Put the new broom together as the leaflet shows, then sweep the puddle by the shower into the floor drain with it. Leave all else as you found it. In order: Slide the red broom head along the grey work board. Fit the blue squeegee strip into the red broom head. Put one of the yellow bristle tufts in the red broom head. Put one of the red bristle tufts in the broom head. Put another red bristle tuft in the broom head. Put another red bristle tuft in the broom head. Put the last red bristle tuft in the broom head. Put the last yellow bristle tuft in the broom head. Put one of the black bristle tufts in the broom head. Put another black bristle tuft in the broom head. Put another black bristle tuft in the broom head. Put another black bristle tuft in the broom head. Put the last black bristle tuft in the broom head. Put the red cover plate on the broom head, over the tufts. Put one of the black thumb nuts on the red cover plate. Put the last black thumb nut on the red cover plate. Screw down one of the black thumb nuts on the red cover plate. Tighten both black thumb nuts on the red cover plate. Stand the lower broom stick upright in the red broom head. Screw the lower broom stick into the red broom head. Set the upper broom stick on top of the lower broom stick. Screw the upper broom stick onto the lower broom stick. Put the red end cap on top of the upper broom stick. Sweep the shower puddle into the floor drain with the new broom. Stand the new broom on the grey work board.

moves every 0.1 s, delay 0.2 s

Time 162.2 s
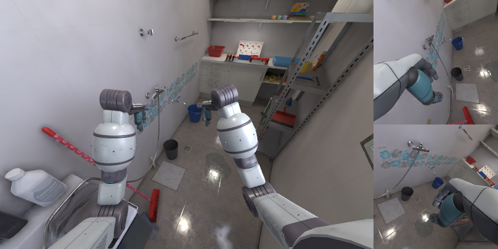C542 R527621389500600500487500599025t522536653i530580654m506581654e575645294 L436618377500600500514500401043t521474653i530411655m506410654e427648277 E492542

hold
hold
hold
B503500498
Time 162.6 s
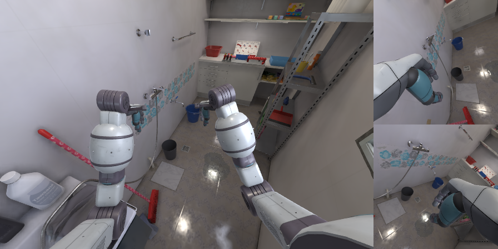C542 R527621389500600500487500599025t522536653i530580654m506581654e575645295 L435618377500600500514500401043t521474653i530411655m506410654e426648276 E492542

B510500494
B519500488
R500502503 B529499482
B538499477
